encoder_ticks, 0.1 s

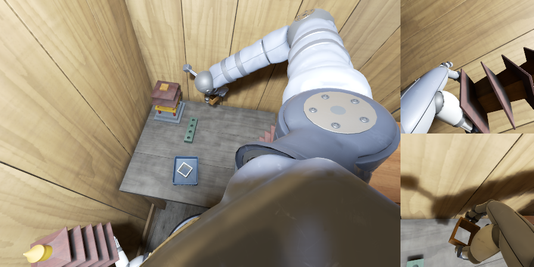R joints 76 65 -117 97 -140 73 -35, 469 -486 177, 15 0 -99, 7 -100 1, 43, tips 15 16 124, 23 74 125, 6 74 125, -10 43 56, -22 41 51. L joints -27 10 -48 95 73 98 29, 282 169 224, 98 13 16, 12 -99 7, 96, tips 13 6 124, 21 -78 125, 5 -153 102, -17 -145 97, -38 -123 85. Torso joints 829. Base. Head -44 59. Camera 98 -48 804, 37 -36 -86, -70 -71 0
2908,2791,720,3156,452,2877,1650,43,15,16,124,23,74,125,6,74,125,-10,43,56,-22,41,51,1743,2159,1507,3125,2884,3160,2374,96,13,6,124,21,-78,125,5,-153,102,-17,-145,97,-38,-123,85,829,0,0,2048,1543,2721

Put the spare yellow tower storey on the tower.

2941,2751,728,3141,455,2858,1573,28,16,29,123,23,68,124,6,68,123,-10,43,56,-21,41,51,1742,2159,1507,3129,2883,3160,2371,96,15,6,124,21,-78,126,5,-153,102,-17,-145,97,-38,-123,85,828,0,0,2048,1543,2721
